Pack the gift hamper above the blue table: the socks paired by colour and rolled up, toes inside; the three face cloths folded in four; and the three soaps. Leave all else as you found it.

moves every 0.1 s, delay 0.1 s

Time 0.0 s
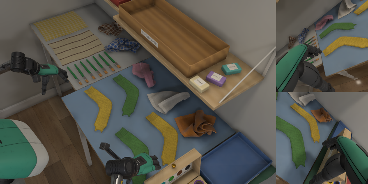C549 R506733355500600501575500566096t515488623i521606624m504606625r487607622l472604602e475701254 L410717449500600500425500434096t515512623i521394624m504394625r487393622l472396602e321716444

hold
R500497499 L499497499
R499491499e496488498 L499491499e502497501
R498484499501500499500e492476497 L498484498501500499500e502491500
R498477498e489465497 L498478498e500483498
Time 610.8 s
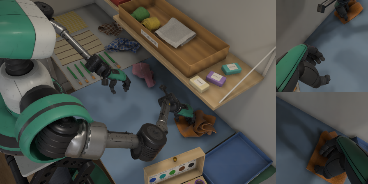C549 R559768439500600500596500529031t515524624i521570625m504570625r487570622l472573610e511685356 L482737461500600500407500464041t515481624i521425626m504425625r488424622l472422609e395662503

R479502498500499500500
R478502498500499500500i500499500m499500500
R478502498500499500500
R478502498500498501500
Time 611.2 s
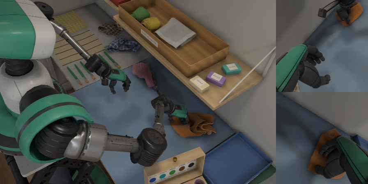C549 R549768438501600500595499531030t514525624i521569625m504570625r487570622l472573610e511686352 L482737461500600500407500464041t515481624i521425626m504425625r488424622l472422609e395662503

R478502498t501498500
R478502498500499500500
R478502498500499500500
R478502499
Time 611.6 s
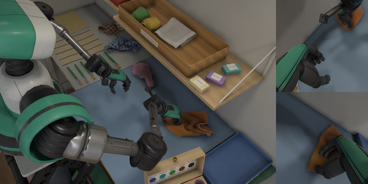C549 R541768437501600500594499533030t515525624i521569625m504570625r487570622l472573610e511688349 L482737461500600500407500464041t515481624i521425626m504425625r488424622l472422609e395662503

R478502499500499501500
R477502498500498500500t500498501m501500500
R478502498
R478502498499499501500
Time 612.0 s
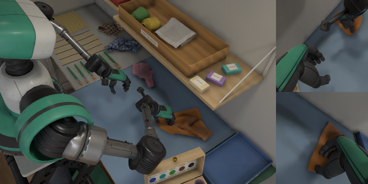C549 R533768437501600501594499535030t515525624i521569625m504570625r487570622l472573610e510689347 L482737461500600500407500464041t515481624i521425626m504425625r488424622l472422609e395662503

R480503498499499501500t501497500
R484502498
R489502499500499500500
hold
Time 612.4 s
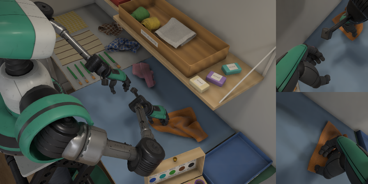C549 R526768436500600500593499536031t515524624i521569625m504570625r487570622l472573610e510690346 L482737461500600500407500464041t515481624i521425626m504425625r488424622l472422609e395662503

Rm499499500
hold
hold
L497500507500496500500e497497501
Ri501500501 L493500515500493500500l500501500e490496502
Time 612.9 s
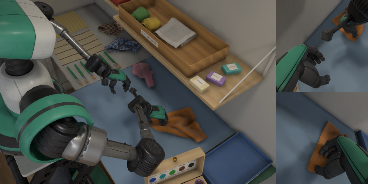C549 R525768436501600500593499536031t515524624i521569625m504569625r487570622l472573610e509691346 L482737462500600500408500462041t515481624i521425626m504425625r488424622l472422609e395662503

Rt500498501 L489499524500489500500e483496502
L486499531500485500500e479496502
Rt500499501i500501500 L484500534500483500500e478495502
Rm501500500 L484501535500483500500
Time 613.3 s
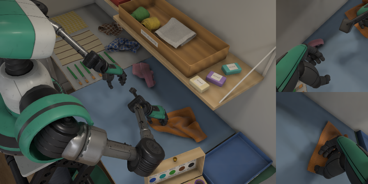C549 R525768436501600500593499536030t515524625i522569626m504569625r487570622l472573610e509691346 L476737473500600500417500445041t515481624i521425626m504425625r488424622l472423609e387660504

Ri500501499 L484500535500483500500
L484500534500483500500
Rm500501499 L484500534500484500500
Rm500501500 L484500535500484500500
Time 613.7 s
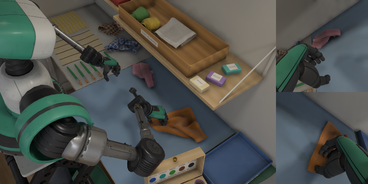C549 R525768436500600500593499536030t515524625i521570625m504569625r487570622l472573610e509691346 L469737488500600500433500426041t515481624i521425626m504425625r488424622l472423609e378659503

Ri499500500 L485500535500483500500
Rt501498500 L485501533500484501500
L487501527500487501500
L491500520500490500500
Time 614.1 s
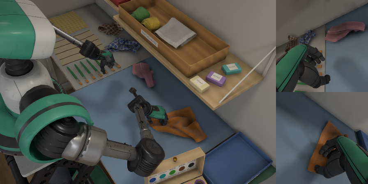C549 R525768436500600500593500536031t515524625i521570625m504570625r487570622l472573610e509691346 L463737500500600499449499414041t515481624i521425626m504425625r488424622l472423609e374658503

Rm499500500 L495500510
Rt501498500 L499500503
hold
hold
R499502500i501500501
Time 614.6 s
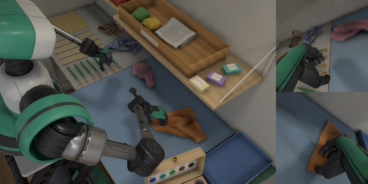C549 R525768436500600500593500536031t515524624i521570625m504569625r487570622l472573610e509691346 L461737504500600499455500411041t515481624i521425626m504425625r488424622l472423609e372658502

R495502502500501500500m500500501
R491502504t501499500
R486502508500502500500
R482502510500503500500i500499500m501500500
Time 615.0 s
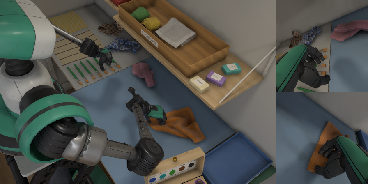C549 R522768438501600501594499535031t515524624i521570626m503570626r487570622l472573610e508692348 L461737504500600499455500411041t515481624i521425626m504425625r488424622l472423609e372658502

R479502512500503501500
R479502512499503501500
R479502512500503500500
R479502512500503500500i500500499
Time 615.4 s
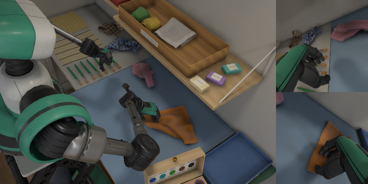C549 R515768442500600500595500531031t515524624i521569626m504570626r487570622l472573610e506694352 L461737504500600499455500411041t515481624i521425626m504425625r488424622l472423609e372658502

R479502512500503500500
R479502512500503501500
R479501512500503501500
R479502512500503500500t500499501
